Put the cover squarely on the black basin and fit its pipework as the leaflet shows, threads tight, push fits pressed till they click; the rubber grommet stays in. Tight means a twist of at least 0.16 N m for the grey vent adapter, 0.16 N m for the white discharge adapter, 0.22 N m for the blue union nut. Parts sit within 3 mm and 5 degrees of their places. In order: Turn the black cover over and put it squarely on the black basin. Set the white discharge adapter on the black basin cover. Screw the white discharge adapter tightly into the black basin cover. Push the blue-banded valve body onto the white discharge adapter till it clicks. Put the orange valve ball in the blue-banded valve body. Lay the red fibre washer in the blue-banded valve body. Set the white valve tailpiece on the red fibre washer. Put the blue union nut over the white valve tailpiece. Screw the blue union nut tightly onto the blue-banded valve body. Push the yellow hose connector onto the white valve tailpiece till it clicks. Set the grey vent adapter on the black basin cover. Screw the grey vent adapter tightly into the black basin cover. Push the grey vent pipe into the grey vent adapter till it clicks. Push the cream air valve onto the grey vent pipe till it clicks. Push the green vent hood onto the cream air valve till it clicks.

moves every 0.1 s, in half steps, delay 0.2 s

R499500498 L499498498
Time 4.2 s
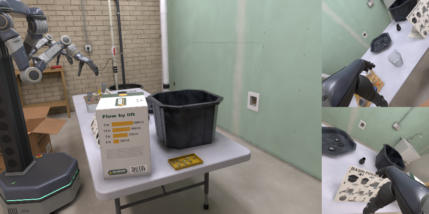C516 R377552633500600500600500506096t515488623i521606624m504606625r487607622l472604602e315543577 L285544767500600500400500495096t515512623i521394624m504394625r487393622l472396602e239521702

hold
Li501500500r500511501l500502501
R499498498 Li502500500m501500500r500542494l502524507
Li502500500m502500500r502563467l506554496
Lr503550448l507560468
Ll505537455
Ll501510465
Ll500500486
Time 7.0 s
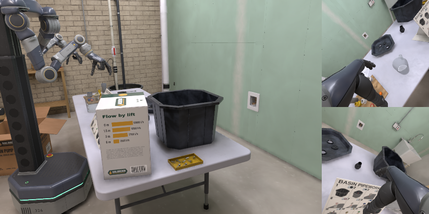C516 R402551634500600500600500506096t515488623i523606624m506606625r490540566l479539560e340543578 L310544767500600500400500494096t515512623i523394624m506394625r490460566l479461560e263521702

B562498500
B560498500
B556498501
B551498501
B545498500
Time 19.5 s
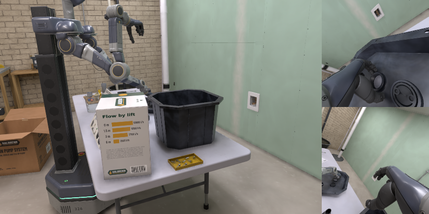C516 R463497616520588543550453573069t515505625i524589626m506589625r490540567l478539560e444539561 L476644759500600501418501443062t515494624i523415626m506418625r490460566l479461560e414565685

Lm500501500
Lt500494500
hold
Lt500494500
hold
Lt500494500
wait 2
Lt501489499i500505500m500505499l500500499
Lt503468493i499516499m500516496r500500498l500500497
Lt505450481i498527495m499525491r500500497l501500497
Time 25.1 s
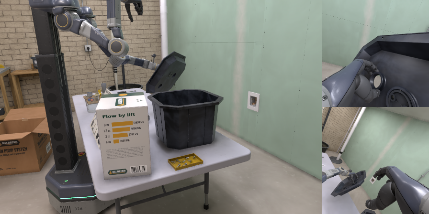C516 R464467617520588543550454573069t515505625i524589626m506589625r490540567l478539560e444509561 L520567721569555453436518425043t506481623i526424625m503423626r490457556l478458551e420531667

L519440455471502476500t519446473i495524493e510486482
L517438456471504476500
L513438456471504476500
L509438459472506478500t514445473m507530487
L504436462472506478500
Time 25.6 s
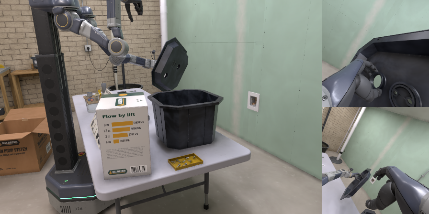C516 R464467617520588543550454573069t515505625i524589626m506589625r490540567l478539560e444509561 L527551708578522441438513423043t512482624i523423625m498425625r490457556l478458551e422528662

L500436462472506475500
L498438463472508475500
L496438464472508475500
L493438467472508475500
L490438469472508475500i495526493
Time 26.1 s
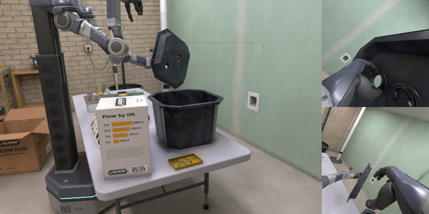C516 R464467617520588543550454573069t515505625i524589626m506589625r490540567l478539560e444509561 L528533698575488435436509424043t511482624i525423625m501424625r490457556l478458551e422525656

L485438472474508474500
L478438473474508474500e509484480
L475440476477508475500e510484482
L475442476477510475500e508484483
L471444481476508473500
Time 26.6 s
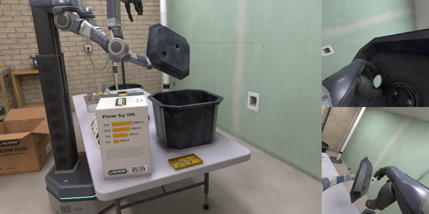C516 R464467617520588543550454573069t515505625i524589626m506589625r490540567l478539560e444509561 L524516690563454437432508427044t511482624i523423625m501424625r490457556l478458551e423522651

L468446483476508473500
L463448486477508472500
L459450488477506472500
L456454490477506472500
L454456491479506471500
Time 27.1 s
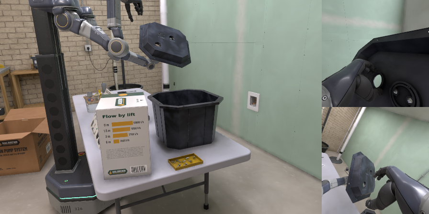C516 R464467616520588543550454573069t515505625i524589626m506589625r490540567l478539560e444509561 L515502686541427445430513430044t513482624i523423625m501424625r490457556l478458551e424518645

L451460493479504471500
R494498502 L450464496478502469500
R477498517e500496486 L447468498480502468500
R460498535501500497500e501488471 L445472499481502470500t506446473i497528492m504530486
R450498544e503480472 L445476499481502474500
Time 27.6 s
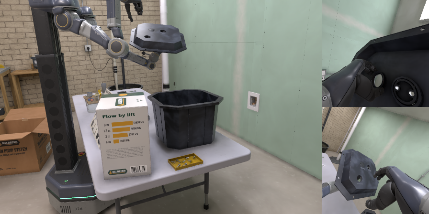C516 R463467617519588543551454573069t515505625i524589626m506589625r490540567l478539560e444509561 L501491685514409460432520429043t519482624i523422625m501426625r490457556l478458551e423515640

R448498545e507474477 L452478500483500477500t501447474
R458498534e507478488 L465482501489500483500
R473498522 L478486500494500490500
R488500510 L489492498497500495500t497448475i498530492
R495500503
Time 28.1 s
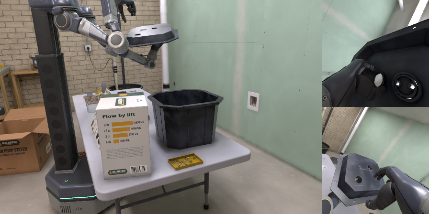C516 R452467627521588543550453573069t515505625i524589626m506589625r490540567l478539560e445503555 L488487686493404473437525427042t523481624i521421625m500427625r490457556l478458551e422511636

hold
Lt496448474
L496494498
Lt495448474i499529492
R496498500
L496494498500500500500t494447474
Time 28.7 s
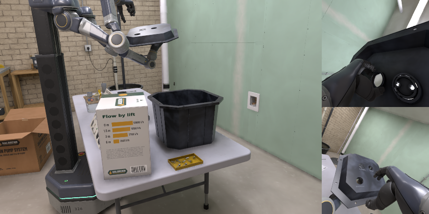C516 R451467628520588543550453573069t515505625i524589626m506589625r490540567l478539560e446503556 L488487686492404475437525426042t521481624i520421625m499427625r490457556l478458551e422511635

hold
L497494499
Lt494447475
hold
R500508507 Lt492452478i500526494m506527488
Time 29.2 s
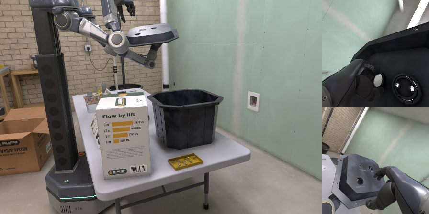C516 R451467628520588543550453573069t515505625i524589626m506589625r490540567l478539560e446503556 L488487686492404475436524427042t519481624i520421625m499427625r490457556l478458551e422511634

R506526517 Lt492455481i500524495m506525489
R512546530 Lt492457483i499522495m506524490
R517562541 Lt493460485m504522492
R518566543 Lt494461486i497520496m503521492
R517560539 Lt496461486i497519496m502520493
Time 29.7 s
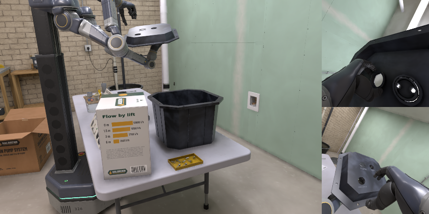C516 R453473632520588543550453573069t515505625i524589626m506589625r490540567l478539560e443508557 L488487686492404475436524427042t514481624i523421625m503426625r490457556l478458551e422511634

R512546530 Lt496462487
R506530520
R501514509
R499504503 Lt496463488i497518497m502519494
hold
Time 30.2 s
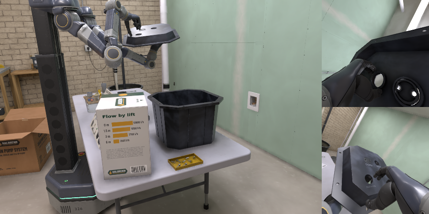C516 R458488642520588543550453573069t515505625i524589626m506589625r490540567l478539560e435521560 L488487686492404475436524427043t512482624i523422625m505426625r490457556l478458551e422511634

hold
hold
hold
R488502510500506504500
R479508523501510509500
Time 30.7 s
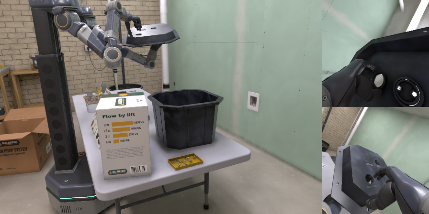C516 R458488642520588543550453573069t515505625i524589626m506589625r490540567l478539560e435522560 L488487686492404475436524427043t511482624i522422625m505426625r490457556l478458551e422511635

R483520522500506507500 Lt498463488i498517497m501518494
R491532515499502503500
R495538510
R497538507
R498532504
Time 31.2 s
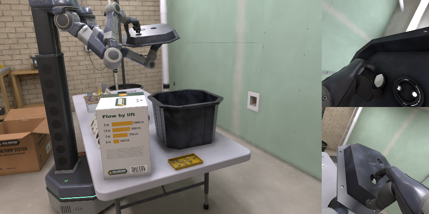C516 R455493646518589542556456570069t515505625i524589626m506589625r490540567l478539560e433524563 L488487686492404475436524427043t511482624i522422625m505426625r490457556l478458551e422511634

R496524505
R495512503
R496504500 Lt499463488
hold
Rt500503500i500497500m500496500
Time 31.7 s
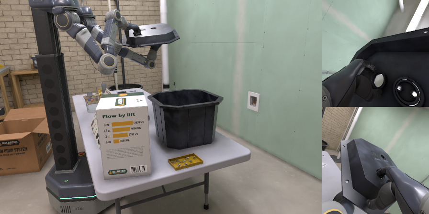C516 R455501648518589542556455570069t515505625i524590626m506589625r490540567l478539560e427530563 L488487686492404475436524427043t511482624i522422625m505426625r490457556l478458551e422511635

Rt500504500i500496500m500495500
Ri500496500m500495500 Lt500463488
Rt500504500i500495500m500495500
Rt500504500m500495500
Ri500495500m500495500
Rt500504500i500495500m500501500
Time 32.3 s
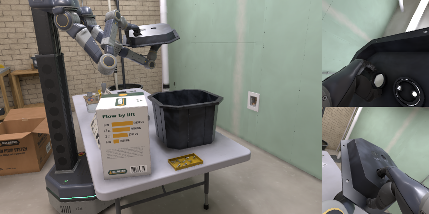C516 R455501648518589542556455570060t515509625i524586625m506583625r490540567l478539560e427530563 L488487686492404474436525427043t512482624i522422625m505426625r490457556l478458551e422511635

Rt500504500i501500500m500501500 Lt501463488
Rt500504500
Rt500504500
hold
Rt500505499i500496500m500496499r500500499l500500499
Rt501519497i499488500m500489498r500500497l500500497
Rt502532491i499481498m500483495l501500497
Rt503535490i499481498m499483496r500500497 Lt502463488i497518496
Rt503536488i499480497m499482495r500500497l501501497
Ri499480497m499482495r500500497
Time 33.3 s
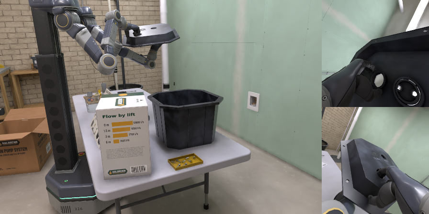C516 R455501648518589542556456570049t515517624i523583625m507580625r490540564l479539558e427530563 L488487686492404475436524427043t512482624i523422625m505426625r490457556l478458551e422511635

Rr500500497l500500498
Rr500500497l500500498
L496492498498500501500
Rr500501497l500501498
hold
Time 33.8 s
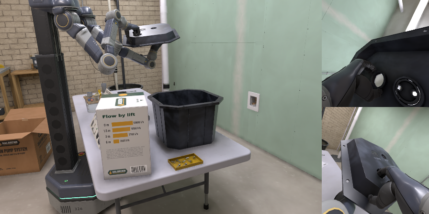C516 R455501648517589542556456570047t515518624i523582625m507579625r490540559l479540554e427530563 L488487686492404474436525427043t512482624i522422625m505427625r490457556l478458551e422511635

hold
Rt503536489r499501499l500501499 L497494499498500501500
hold
Lt503463488
Rr500502499
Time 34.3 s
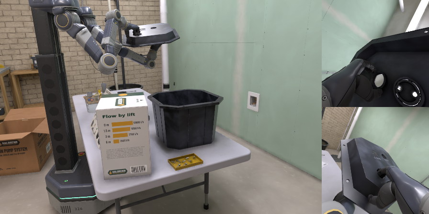C516 R455501648517589542556457570047t515518624i523582625m507578625r490541557l478541552e427530563 L488486686492404475436524427043t512482624i522422625m506427625r490457556l478458551e422511634

Lt503465489i498516497m500517494
L497498499500498500500t501482497i499508499m501508498
Lt500501500i500499500m500500501
Lt499502500i500499500m500499500
Lt499503500i500498500m500498500
Lt499503500i499497500m500496500
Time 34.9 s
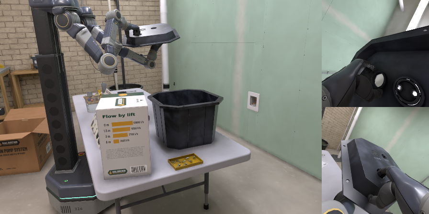C516 R455501648517589541556457570047t515518624i523582625m507578625r490543556l478542551e427530563 L488487686493404474436525427046t513484624i522420625m505426625r490457556l478458551e422511635

Lt500510500i500492500m501491500r500502502l500501502
Lt502515500i501490500m501485500r500501504l500501503
Lt503514500i502494500m501485500r500503504l501502506
Lt503510500i502499500m501488500r500501506l500500504
Lt501500500r500501503l500500502
R497486502496500498500 L498512504501500494500t500496500m501494500r500500502l500500502
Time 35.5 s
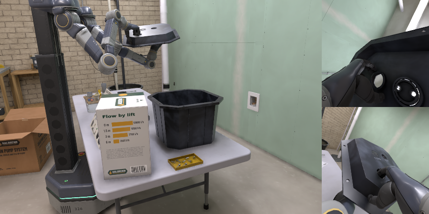C516 R455501648517590541556457570047t516518624i523582625m506578625r490543556l478542551e427530563 L488487686493404474436524427071t514497624i523410625m506413625r490459559l478460554e422511634

R497468502488502500500 L499536510t500493501i500503500m500500501r500500503l501501503
R500450504481504503500 L501554521503498498500t501479500i499510500m499513500r500500501l501501501
R503434505475504502500 L502558525508496502500t502468497i499517499m499521498r500499498l501500498
R508438490478502500500 L498544530517494504500t502471495m499517497r500500497
R517452463487500499500 L494520532527492504500t499516500i501491500m500493501r500500502l500500502
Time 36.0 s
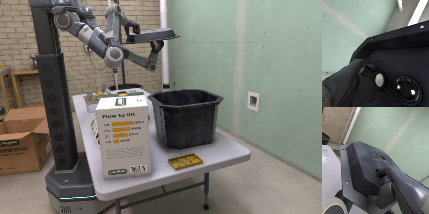C516 R455497648514594530559468574048t515518624i522582625m507579626r490543556l478542551e438519567 L488494688491404473437526427063t515491625i524415625m507410625r490460564l478461558e424514640

R526474443498496494500i501481497m498480493 L494506532532490506500t498526502r500500502l500501503
R534496434506494494500 L493500530535488506500r500500502l500500502
R537508431508494495500 L494500528535488506500i500496500r500500502l500500501
R535512433508494495500 L494502528535488506500i500497500
R534514431506494494500t511535490m496478492 L493504530535486506500i500497500
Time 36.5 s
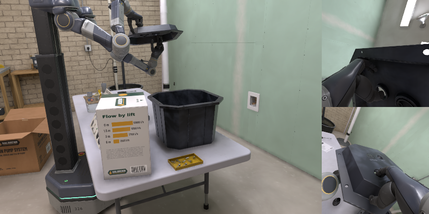C516 R461489637511598515558482580048t511519624i523582625m508581627r490543556l478542551e445507565 L489501696499413450442541430064t515492624i524414625m506412625r490460564l479461559e426521656

R535514428504494495500 L494506535533484507500i501497500
R534512426504494495500t509531489i498481497m497478492 L493508530533486507500m500495499
R535514428503496498500t509532489i498484498m497479493 L493508523535486506500i501495499m500498500
R536514430502496499500e476512463 L493508523535486506500i502491499e491514546
R537514427500498500500t510529491i499481498m496476493 L493512530530484507500i503482499e488514545
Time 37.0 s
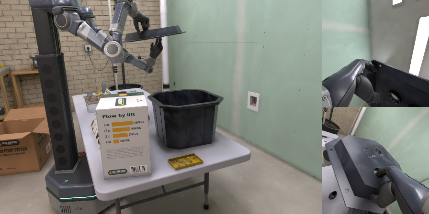C516 R472493619512598518550478584043t508523623i524580625m509582627r490543556l478542551e438515553 L488504701511435425445559441065t515495624i523418626m506412625r490460566l478461560e427525669

R537514420499498498500 L491514539528482506500i503476499
R539514412501500497500t508520492m494469492 L491514549528480506500i503471499m501498500
R533512429504496500500t510527490i499485497m495479493 L493516519532488506500i501491499e483514537
R535512435504496500500i499486498 L493518512533488507500i499505501
R536510437505494497500t512532490 L492522510533488507500i499509501
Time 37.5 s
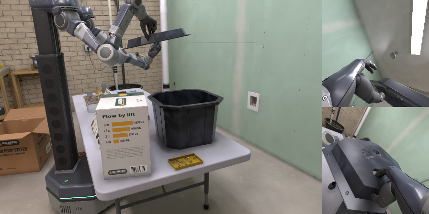C516 R483499601510598518544479587042t508524623i523580626m510583627r490543556l478542551e433517545 L488509706524464410447573457071t515495624i525405624m506411625r490460566l478461560e424527680

R534518434503494498500t506521492i499486497m499481494 L492522510533488507500
R535528435501494502500t502509498i499487497m500488498 L494524509533488507500
R532528442501494502500t497478511i501504502m500506505r500497510l501497508 L493522507533490507500
R519516467500496500500t497481511i501503503m500504506 L495512503519494504500
R504504491t498486508i501502502m500502504
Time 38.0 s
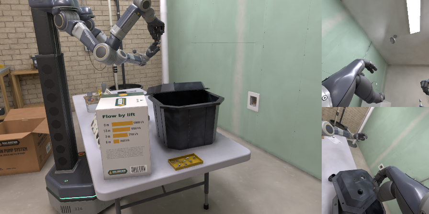C516 R493504582509598519539479589000t518554614i522561623m506557620r490543556l478542551e431516539 L487517709536496407445580476068t515495624i524411625m507411625r490460566l478461560e420531686

Rt499500502i501497501
R497498499500500500500t500505500i500495500m500495500 L497498499500500500500
Rt500505500i500495500m500495500
Rt500504500i500494500m500495500
Ri500494500m500494500
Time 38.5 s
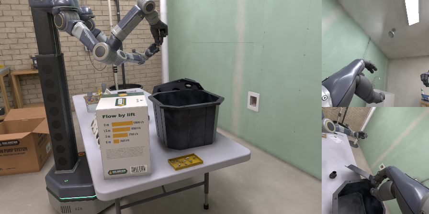C516 R496506578508598520538479590007t515539624i524562626m506560626r490540566l479539559e431515538 L487519710539505408444581481068t515495624i524411625m507411625r490460566l478461560e419531686

Ri500494500m500495500
Ri500494500m500496500
Rt502514495i498493497m500493496r500500499l500501499
Rt503528487i497487493m499487492r500500497l500500498
Rt503529486i497487493m499487492l501500497
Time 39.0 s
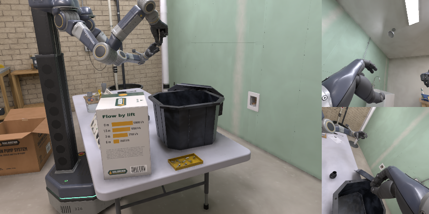C516 R496506578508598520538478590000t515542625i524553626m506552626r490540566l479539559e431515538 L487519710539505408444581481068t515495624i524411625m507411625r490460566l478461560e419531686

Rt502521491i498491496m498490495r500500497l501501497
Rt501510495i498496498m500495497r500500497l501501497
Rt500496501i499500501m502502502r500500497
Rt499495501i499500501m501503502r500500497l500500498
Ri499499500r500501498l500501498
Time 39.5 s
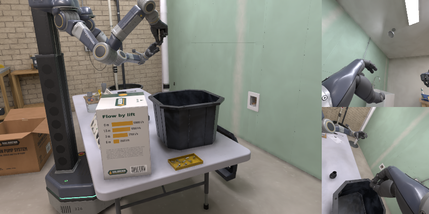C516 R496506578508598520538479590000t516552622i525552625m505548623r490540562l479540555e431515538 L487519710539505408444581481068t515495624i524411625m507411625r490460566l478461560e419531686

Rt498496500m500503501l500501499
Rr500501500l500500501
Rt499497500m499503501r500501501
Rt499497501i500499500
Rt499497501i501500500
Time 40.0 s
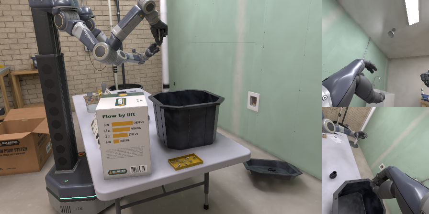C516 R496506578508598520538479590000t516549621i525553626m505547623r490541559l479541553e431515538 L487519710539505408444581481068t515495624i524411625m507411625r490460566l478461560e419531686

Rm500504502
hold
Ri499500500r500500501
Rt499496501
R497500499i500499500m499504502 L497500502t500501500
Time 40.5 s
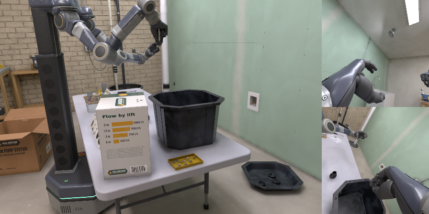C516 R496506578508598520538479590000t516549621i526554626m505548624r490542560l479540554e431515538 L487519710539505408444581481068t515495624i524411625m507411625r490460566l478461560e419531686

R491504489500508500500t499487503i502507502m499511504r500499501l500500501 L488500508506496506500e489508505
R484508475499518503500t499468504i501524502m500530505r499500502l500499503 L478500514513492513500e477518505
R476512463499526503500t499456501i499536500m500537502r499501503l500499504 L466502521518490517500e473520506
R472516456498532504500t500465499m501529499r500501503l500499504 L461504525521488522500e470520509
R470518453499534506500i498517497m501518497r500500502l500500502 L461504527524486523500e466520514
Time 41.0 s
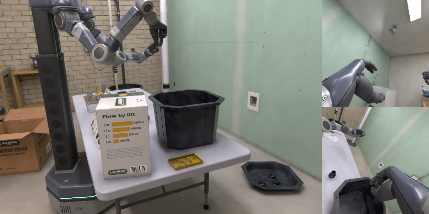C516 R495507575509598519544479587012t515535624i527563628m504561628r490541562l478540556e429517537 L485520711541512410441579483069t515495624i524411625m507411625r490460566l478461560e417533687

R470518453499536506500t500493499i499506498l501500501 L461504527524486523500
R472518452499536506500t500498500i499502499m501503499r500499501 L461506527525488524500
R472518452498534504500t500500501 L462506526525488524500
R472518452498534504500r500499501 L463506528522486524500e477508517
R472518452497534507500 L462504526522486524500e474510519
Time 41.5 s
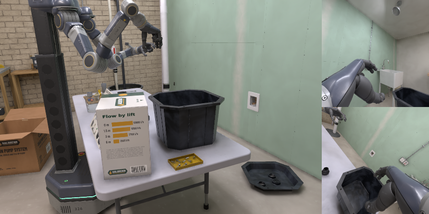C516 R487512562510598515571482568077t515500623i525593626m505593626r490541565l479539559e418526535 L474523719546541421426567492069t515495624i524411625m507411625r490460566l478461560e409538690

R470518453497534507500t500501501i499499500m501499500 L462506526525486524500
R470520453499534506500 L462506526525486524500e483504518
R472520452499534506500t500501500 L462506526524488523500e478504521
R472518452498536504500 L462506526524488523500
R473518453498536504500 L464506525525486524500
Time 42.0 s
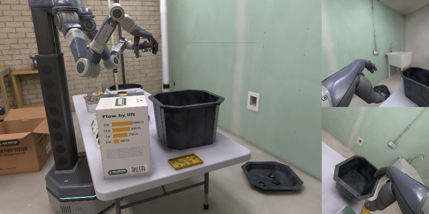C516 R479518549509599510590487542076t515501625i524592626m506592626r490540566l479539559e408532535 L464526728542568440413549494069t515495624i524411625m507411625r490460566l478461560e403540694

R473518453497534507500 L464506525525486524500
R472518452497534507500 L464506525522488524500
R472518452498534504500 L467508526522488524500
R472518452498534504500 L465508527525486524500
R472518452499534506500 L464506525525486524500
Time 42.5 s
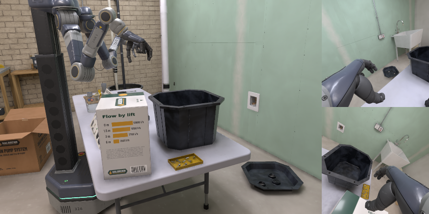C516 R472523535507600505599492509075t515502624i524592626m506592626r490540566l479539559e401537538 L454529736531588462405529491069t515495624i524411625m507411625r490460566l478461560e400540698

R472518452499536506500 L466508524525488524500
R473518451498536504500 L466510524525488524500
R473518451496534505500 L467508523523488521500
R473518453497534507500 L471506521520488520500
R473518458499532506500 L479506516514492515500
